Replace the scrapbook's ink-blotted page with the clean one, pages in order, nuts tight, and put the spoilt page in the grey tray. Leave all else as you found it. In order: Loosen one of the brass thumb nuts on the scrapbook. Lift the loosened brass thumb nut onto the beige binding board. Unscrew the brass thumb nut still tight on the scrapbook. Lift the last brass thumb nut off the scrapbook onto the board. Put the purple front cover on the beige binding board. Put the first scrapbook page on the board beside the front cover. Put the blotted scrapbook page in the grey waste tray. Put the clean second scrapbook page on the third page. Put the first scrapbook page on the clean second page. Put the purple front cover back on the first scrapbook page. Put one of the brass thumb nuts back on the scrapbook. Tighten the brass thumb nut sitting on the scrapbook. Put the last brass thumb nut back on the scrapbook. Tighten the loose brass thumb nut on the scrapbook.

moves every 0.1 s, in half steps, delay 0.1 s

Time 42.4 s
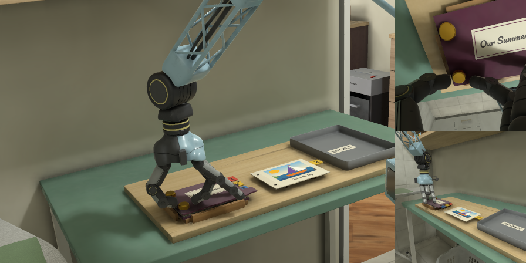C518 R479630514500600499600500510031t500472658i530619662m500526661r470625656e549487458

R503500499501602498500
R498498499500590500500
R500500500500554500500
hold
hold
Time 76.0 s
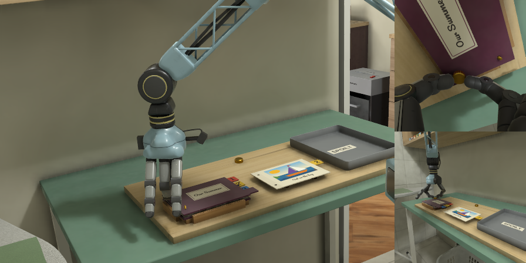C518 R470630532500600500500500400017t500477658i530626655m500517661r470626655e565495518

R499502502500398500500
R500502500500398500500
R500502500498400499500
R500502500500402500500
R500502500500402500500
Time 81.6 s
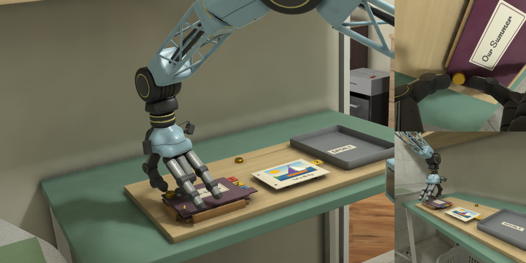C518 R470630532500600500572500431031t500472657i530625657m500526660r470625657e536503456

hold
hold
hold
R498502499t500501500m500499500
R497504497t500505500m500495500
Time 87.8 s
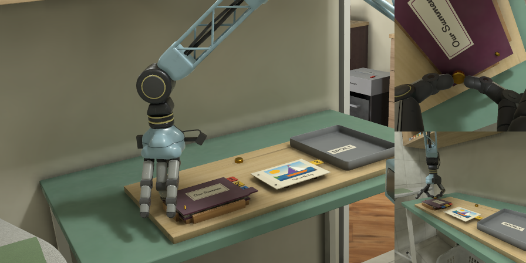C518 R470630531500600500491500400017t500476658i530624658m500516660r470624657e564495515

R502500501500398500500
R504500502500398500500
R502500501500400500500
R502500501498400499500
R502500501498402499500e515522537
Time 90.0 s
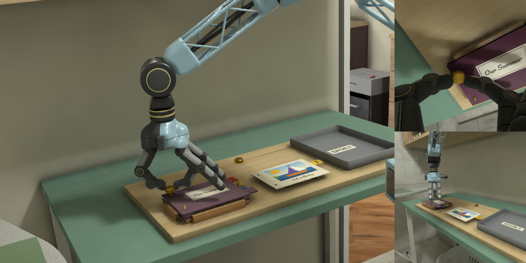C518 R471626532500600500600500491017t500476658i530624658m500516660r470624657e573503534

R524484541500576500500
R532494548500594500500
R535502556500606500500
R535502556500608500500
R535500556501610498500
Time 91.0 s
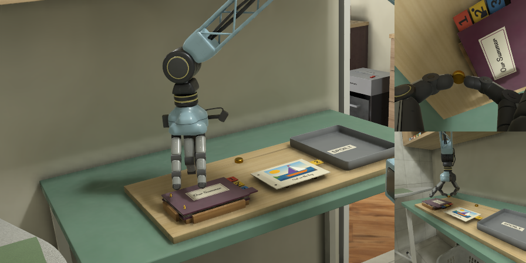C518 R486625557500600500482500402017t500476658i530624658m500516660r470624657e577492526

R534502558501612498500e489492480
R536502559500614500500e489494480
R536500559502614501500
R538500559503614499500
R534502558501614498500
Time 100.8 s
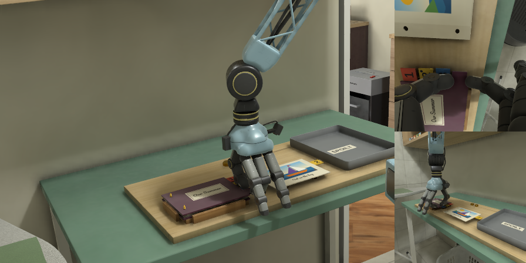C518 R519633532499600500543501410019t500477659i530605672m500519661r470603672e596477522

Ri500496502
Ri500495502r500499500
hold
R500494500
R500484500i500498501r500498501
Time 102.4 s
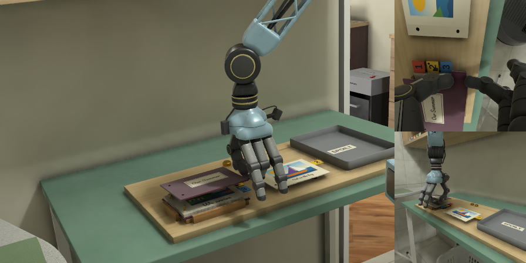C518 R519623532500600500543500410018t500476660i530595676m500518660r470596676e601472519

R431500525500574500500
R428500526500580500500
R427498528502582501500
R426498527502580501500
R426500527502580501500
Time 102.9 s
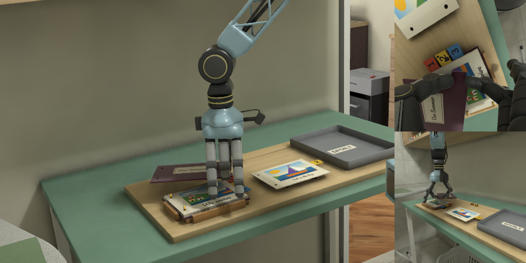C518 R504623538500600500484500401018t500476660i530595676m500518661r470595676e588477517

R427498528502582501500
R427500528502582501500
R426498527502582501500
R426500527502580501500
R426498527502580501500
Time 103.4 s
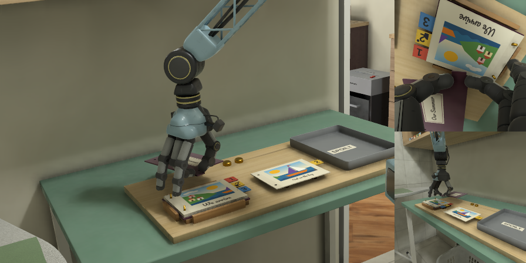C518 R485623545501600500423500436018t500476660i530595676m500518661r470595676e573485514

R427498528502582501500
R427500528502582501500
R427500528502580501500
R426500527504580502500
R426498527504582502500
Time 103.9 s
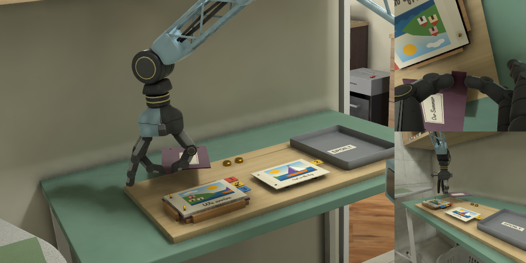C518 R466623552501600499400501503018t500476660i530595676m500518661r470595676e558497510

R426500527502582501500
R427500528502582501500
R429502529502582501500
R433506524502580501500
R443518522502574501500
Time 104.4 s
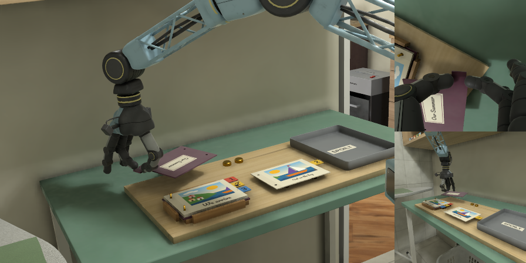C518 R447622558501600499427501568018t500476660i530595676m500518661r470595676e543515507

R459536515502550501500
R474548511501522503500
R486554507501506503500
R497552503
R500544500
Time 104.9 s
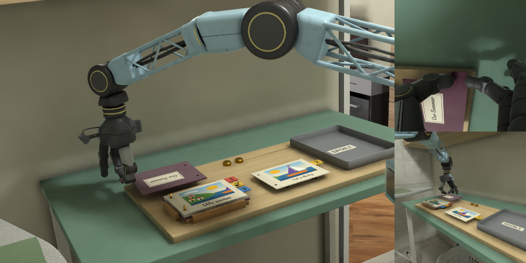C518 R437632562500600499457501590018t500476660i530595676m500518661r470595676e536533508

R502530501
R502514501
hold
hold
R502506501t500511493m500483491
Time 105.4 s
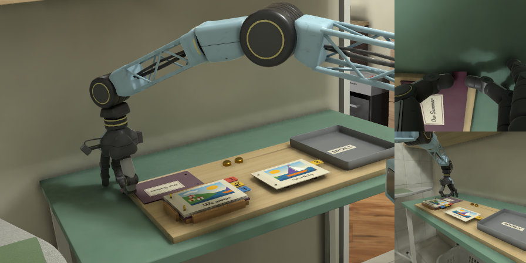C518 R437638562499600500457500590019t500476659i530595676m500518661r470595676e535536508

Rt500500501m500499500
Rt500499500m500501500
Rt500499500
Rt500499500
Rt500498500m500502500
Rt500494500i500502499m500507500r500502499
Ri500515492m500508500r500515492
Rt500496500i500517491m500507500r500520489
Ri500519488r500519488
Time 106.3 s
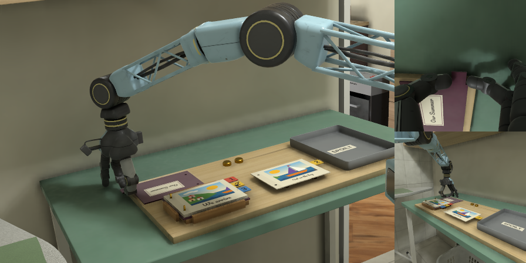C518 R437638562500600500457500590027t500473658i530599674m500523660r470599674e535536508

R501502498t500499500i500515489r500515489
Rt500502500i500513490m500501500r500512491
Rt500504499i500507494m500498499r500507494
Rt500508498i500498501m500491497r500498502
Rt500510496i500493506m500485494r500494505
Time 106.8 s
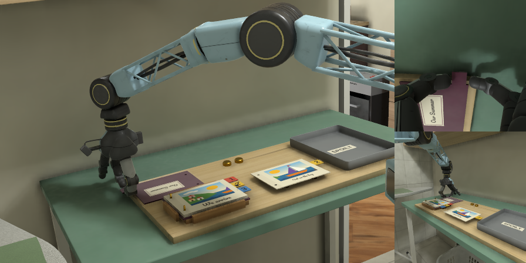C518 R437639562500600500457500590029t500473658i530623659m500525659r470624658e535536508

R502494501t500510496i500494505m500485493r500496504
R502474501t500505497i500498502m500492496r500499501
R507452499t500499500i500504496m500500499r500504497
R523440497t500495500i500508494m500506502r500505495
R544444494t500494501i500507494m500507503
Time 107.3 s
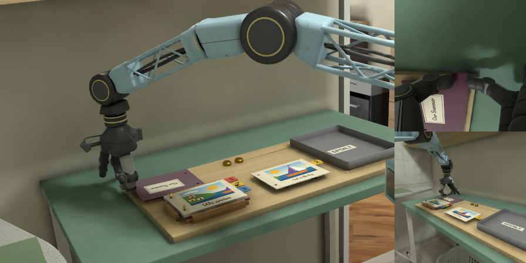C518 R438635562500600500457500590020t500476657i530618663m500520658r470619662e535534508

R570464493r500505496e536400482
R589484490t500498501r500503497
R606496486m500501500
R616498486r500505496
R624500485r500503497
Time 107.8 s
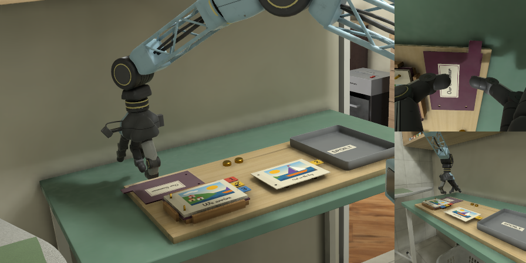C518 R455627560499600500457500590032t500471658i530625657m500526660r470618663e545509504

R624500483
R624502483r500505496
R626502484r500503497
R622502484
R613500484r500505496
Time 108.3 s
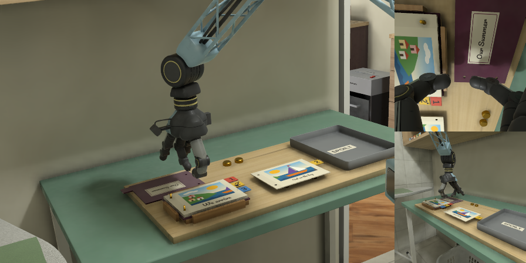C518 R487628556499600500457499590032t500471658i530625657m500527660r470619662e562488502

R592500489r500504497
R568500492
R541502495r500505496
R518500499r500504496
R504500500
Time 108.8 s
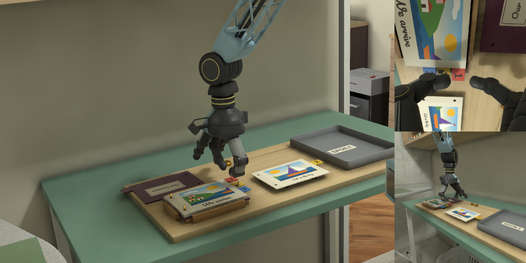C518 R508628553499600500457499590032t500471658i530625657m500527660r470621660e572478501

R500500500r500504497
hold
R500502500r500503497
R502514501
R503526503500498500500
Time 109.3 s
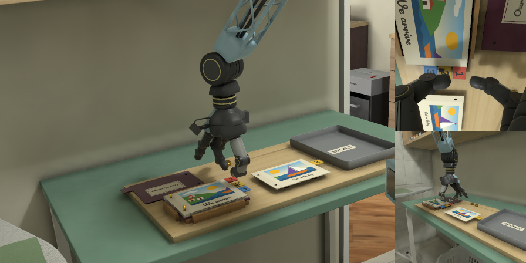C518 R508628553500600500457500590032t500471658i530625657m500527660r470625657e572478501

R503530503
R502524501
hold
R500504500
hold
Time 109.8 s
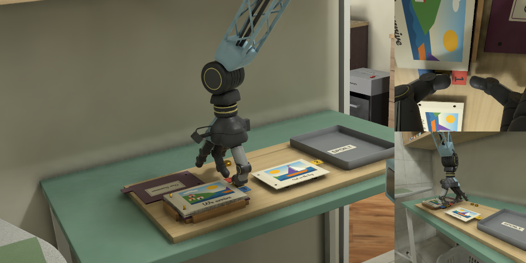C518 R509634554500600500456500590032t500472658i530625657m500527660r470625657e570481503

hold
Rm500499500
R502500501t500503500m500496500
R502498501t500504500m500495500
Rt500504500m500495500
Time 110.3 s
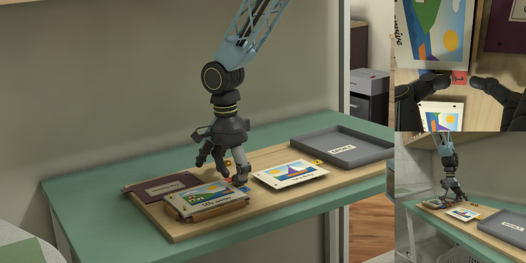C518 R509634554500600500456500590030t500472658i530625657m500525660r470625657e570481503

Rt500504500m500495500
R500500500t500503500m500495500
Rt500503500m500495500
Rt500499500m500498500
Rt500504497i500497503m500491495r500497503
Rt500510494i500493506m500482489r500493506
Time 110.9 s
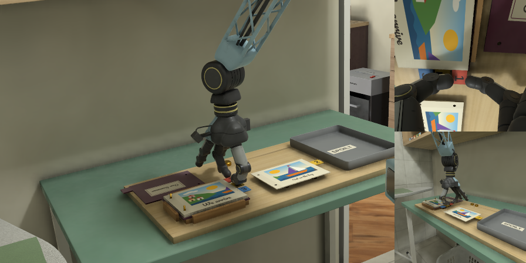C518 R509633554500600500457500590019t500476658i530625657m500519661r470625657e570480503

Rt500515491i500493506m500476484r500493506
Ri500492506m500476485r500492506
Rt500517491i500492506m500474484r500492506
Ri500492506r500492506
Ri500492505r500492505
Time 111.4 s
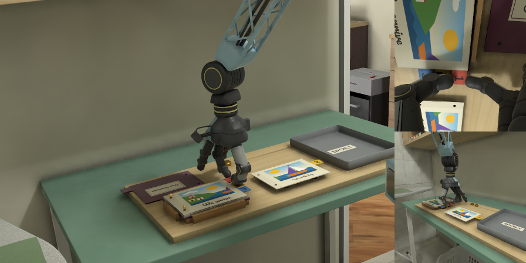C518 R509633554500600500456500590019t500476658i530615665m500518660r470615665e570480503

R500500500i500492505r500492505
Ri500492505r500492505
Ri500492505r500492505
R500494500
R500484500
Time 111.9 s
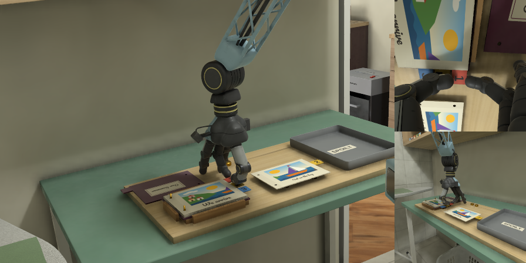C518 R509633554500600500456500590019t500476658i530603673m500518661r470603673e570480503

R500468500
R500456500
R500458500
hold
hold
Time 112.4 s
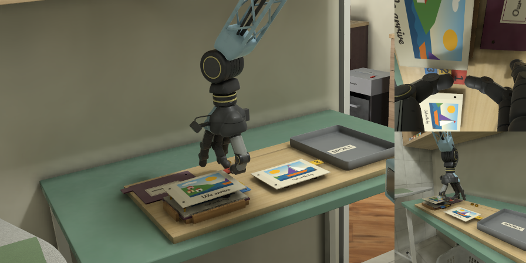C518 R508626554500600500456500590019t500476659i530600675m500518660r470599675e573477500

hold
hold
R482498523
R460498548
R438500576
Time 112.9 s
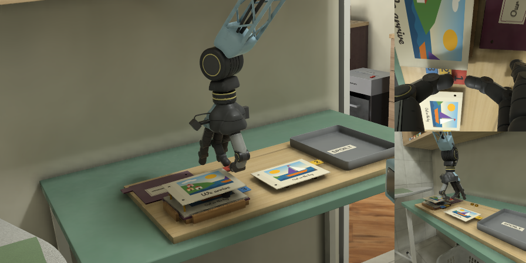C518 R508625555500600500456500590019t500476659i530599675m500518660r470599675e573477501

R428500589
R423498596e453572545
R425502592e453576545
R437516573
R455534555
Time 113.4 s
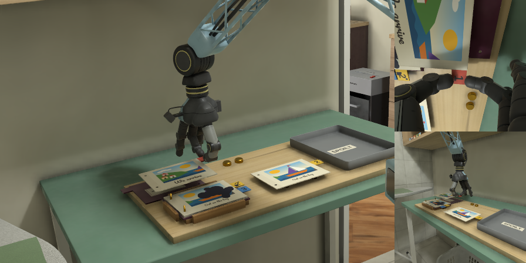C518 R490625576501600499457501590019t500476659i530599675m500518660r470599675e563493512

R476548531
R490552513
R497544501
R501532498
R501516498
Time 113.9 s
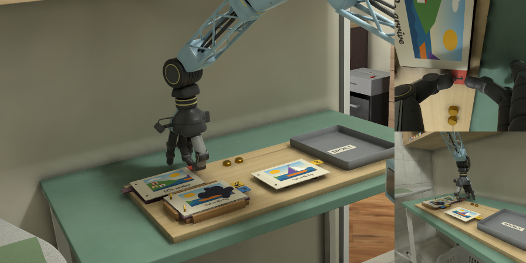C518 R484636584500600500457500590019t500476659i530599675m500518660r470599675e557506518

hold
R500502500500502500500
hold
hold
R500500500
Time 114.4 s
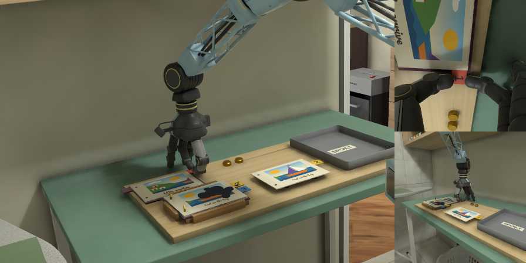C518 R483637584500600500457500590019t500476659i530599675m500518661r470599675e556507519

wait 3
Rt500511494m500484491
Rt500502499m500497499
Rt500499500m500501500
hold
Rt500498500m500502500
Rm500502500
Rt500496500i500509494m500505500r500509494
Rt500498500i500514491r500514491
Rt500500499i500516490m500503499r500516490
Ri500516489r500516489
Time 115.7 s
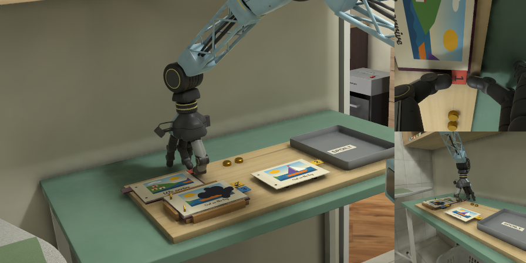C518 R483638584500600500457500590026t500473658i530607670m500523661r470606670e556507519

Rt500501500i500511491r500511491
Rr500506494
Ri500505496r500505496
Rr500503497
hold
